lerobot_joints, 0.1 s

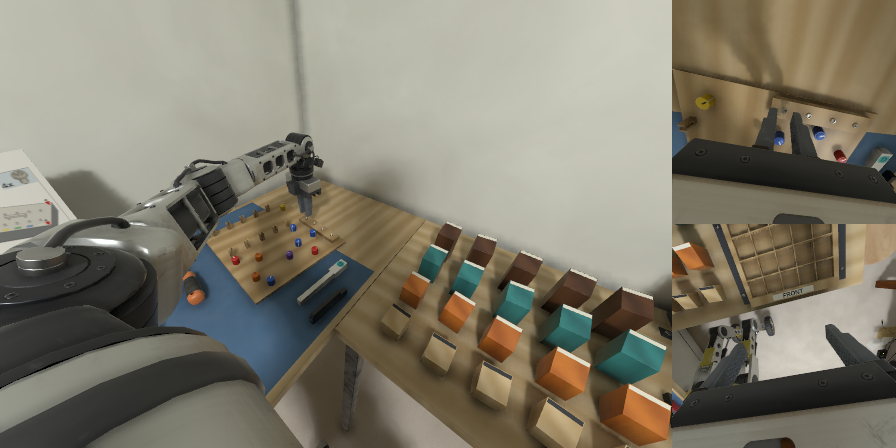R joints 33 101 -11 119 -71 104 -153, 294 -407 248, 0 0 -100, 0 -100 0, 110. L joints 67 55 -57 49 -109 91 -14, 507 520 53, 0 0 -100, -9 -100 0, 20. Torso joints 391. Base. Head 40 37. Camera 106 56 458, 61 51 -61, 64 -77 0
{"right_j1.pos": 32.6, "right_j2.pos": 101.2, "right_j3.pos": -11.4, "right_j4.pos": 118.7, "right_j5.pos": -70.8, "right_j6.pos": 104.0, "right_j7.pos": -153.2, "right_grip.pos": 100, "left_j1.pos": 66.8, "left_j2.pos": 54.7, "left_j3.pos": -57.3, "left_j4.pos": 49.4, "left_j5.pos": -108.5, "left_j6.pos": 91.3, "left_j7.pos": -14.4, "left_grip.pos": 18, "t1.pos": 390.9, "forward.pos": 0.0, "left.pos": 0.0, "turn_left.pos": 0.0, "pan.pos": 40.1, "tilt.pos": 37.2}

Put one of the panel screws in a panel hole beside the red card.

{"right_j1.pos": 32.5, "right_j2.pos": 101.1, "right_j3.pos": -11.2, "right_j4.pos": 118.7, "right_j5.pos": -70.9, "right_j6.pos": 104.1, "right_j7.pos": -153.1, "right_grip.pos": 100, "left_j1.pos": 65.7, "left_j2.pos": 54.4, "left_j3.pos": -57.4, "left_j4.pos": 49.0, "left_j5.pos": -108.4, "left_j6.pos": 90.0, "left_j7.pos": -14.5, "left_grip.pos": 18, "t1.pos": 390.9, "forward.pos": -0.1, "left.pos": 0.0, "turn_left.pos": 0.0, "pan.pos": 40.0, "tilt.pos": 37.2}
